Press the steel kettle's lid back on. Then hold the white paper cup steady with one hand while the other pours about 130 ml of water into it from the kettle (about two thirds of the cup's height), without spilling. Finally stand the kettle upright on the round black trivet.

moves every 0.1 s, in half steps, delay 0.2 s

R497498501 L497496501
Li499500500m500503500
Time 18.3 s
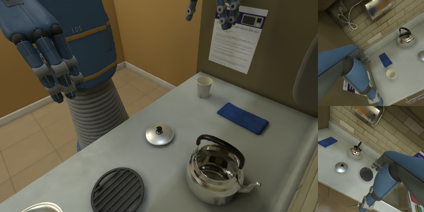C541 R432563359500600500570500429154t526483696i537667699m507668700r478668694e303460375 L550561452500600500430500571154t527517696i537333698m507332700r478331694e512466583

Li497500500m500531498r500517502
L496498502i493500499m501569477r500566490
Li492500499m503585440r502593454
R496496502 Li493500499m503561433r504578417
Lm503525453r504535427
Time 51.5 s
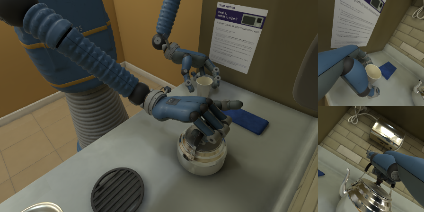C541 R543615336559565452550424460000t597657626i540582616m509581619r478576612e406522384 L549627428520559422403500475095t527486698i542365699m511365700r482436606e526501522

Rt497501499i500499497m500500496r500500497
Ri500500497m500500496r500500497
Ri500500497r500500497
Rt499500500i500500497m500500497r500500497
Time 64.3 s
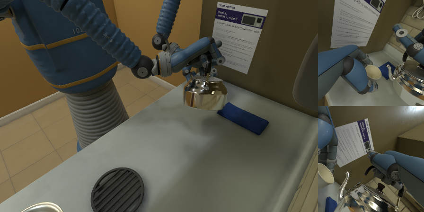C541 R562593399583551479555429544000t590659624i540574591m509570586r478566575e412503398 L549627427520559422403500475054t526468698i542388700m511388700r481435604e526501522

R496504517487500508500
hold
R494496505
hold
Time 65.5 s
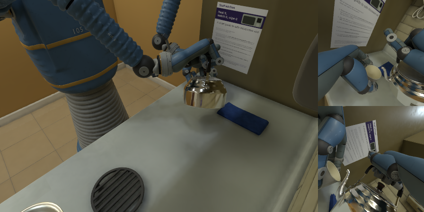C541 R562595402583551476556432549000t590659624i540574591m509570586r479566575e414502401 L549627427520559422403500475054t526468698i542388700m511388700r481435604e526501522

hold
hold
hold
hold
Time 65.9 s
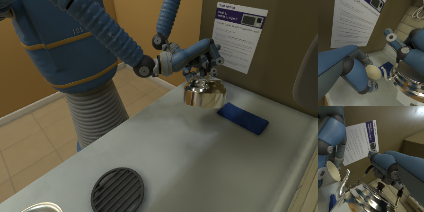C541 R562596402583551476556432548000t590659624i540574591m509570586r479566575e414503401 L549627427520559422403500475054t526468698i542388700m511388700r481435604e526501522

hold
hold
hold
hold
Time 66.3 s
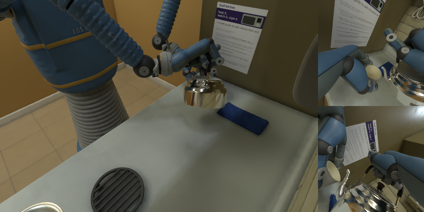C541 R562596402583551476556432549000t590659624i540574591m509570586r479566575e414503401 L549627427520559422403500475054t526468698i542388700m511388700r481435604e526501522

hold
hold
hold
hold
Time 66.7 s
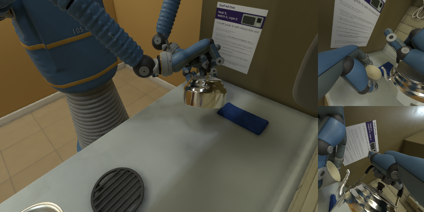C541 R562596402583551476556432548000t590659624i540574591m509570586r479566575e414503401 L549627427520559422403500475054t526468698i542388700m511388700r481435604e526501522

hold
hold
hold
hold
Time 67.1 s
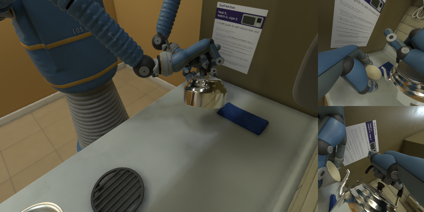C541 R562595402583551476556432549000t590659624i540574591m509570586r479566575e414503401 L549627427520559422403500475054t526468698i542388700m511388700r481435604e526501522

hold
hold
hold
hold
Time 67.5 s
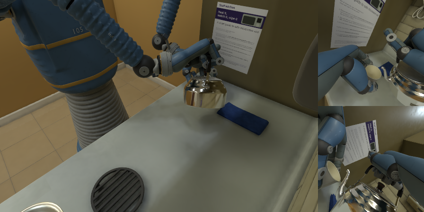C541 R562595402583551476556432548000t590659624i540574591m509570586r479566575e414503401 L549627427520559422403500475054t526468698i542388700m511388700r481435604e526501522

hold
hold
hold
hold
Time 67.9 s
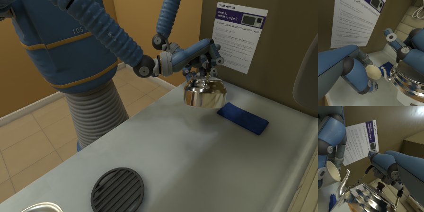C541 R562595402583551476556432548000t590659624i540574591m509570586r479566575e414503401 L549627427520559422403500475054t526468698i542388700m511388700r481435604e526501522

hold
hold
hold
hold
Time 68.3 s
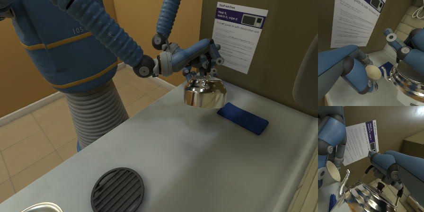C541 R562596402583551476556432548000t590659624i540574591m509570586r479566575e414503401 L549627427520559422403500475054t526468698i542388700m511388700r481435604e526501522

hold
hold
hold
hold
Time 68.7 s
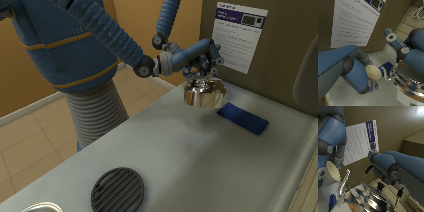C541 R562595402583551476556432548000t590659624i540574591m509570586r479566575e414503401 L549627427520559422403500475054t526468698i542388700m511388700r481435604e526501522

hold
hold
hold
hold
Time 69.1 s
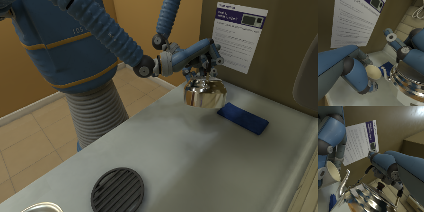C541 R562596402583551476556432548000t590659624i540574591m509570586r479566575e414503401 L549627427520559422403500475054t526468698i542388700m511388700r481435604e526501522

hold
hold
hold
hold
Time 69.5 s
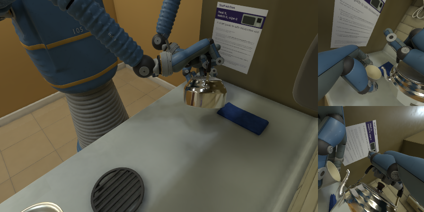C541 R562596402583551476556432548000t590659624i540574591m509570586r479566575e414503401 L549627427520559422403500475054t526468698i542388700m511388700r481435604e526501522

hold
hold
hold
hold
